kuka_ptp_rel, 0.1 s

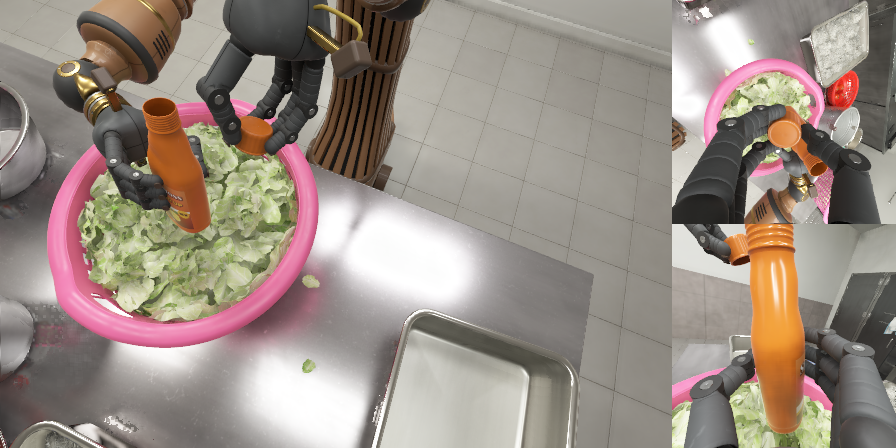R joints 55 -2 38 90 -68 -16, 806 4 481, 35 93 4, 89 -35 31, 43, tips 0 -34 145, 23 26 146, 0 26 146, -23 25 146. L joints 64 -10 77 0 -111 158, 752 120 591, 48 -15 -86, 74 -46 49, 33, tips 0 26 144, 23 -7 146, 0 -24 146, -23 -10 147. Torso joints 939. Camera 925 277 888, -34 -12 -93, -39 92 3

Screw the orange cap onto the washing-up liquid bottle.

R: GRIP(27.9)
L: PTP_REL {A1 1.63, A2 -2.06, A3 -2.42, A4 -1.53, A5 0.01, A6 1.02}
L: GRIP(18.2)
